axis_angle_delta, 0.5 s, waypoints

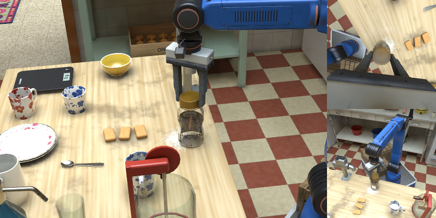R 514 -449 156, 0 -1 -100, 18 -98 1, 64. Camera 1529 319 946, -64 -55 -54, -63 78 -5

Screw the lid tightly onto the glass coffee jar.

position: 0.1 0.2 -1.6; rotation: 0.01 -0.01 -1.00 22.1; gripper: 5.4
